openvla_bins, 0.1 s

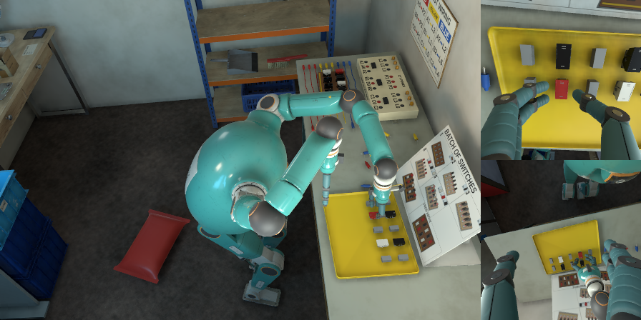R 271 71 1295, 12 66 74, 17 -75 64, 126, tips 0 -75 146, 12 74 147, -12 74 147. L 509 185 1532, 11 67 73, 1 74 -67, 35, tips 0 27 145, 12 -26 147, -12 -26 147. Base. Camera 2188, -12 -66 -74

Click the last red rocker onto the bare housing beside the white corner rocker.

128 128 128 128 128 128 255 128 128 128 128 128 128 128 128 128 127 129 129 128 128 128 71 128 128 128 128 128 128 128 128 128 128 128 128
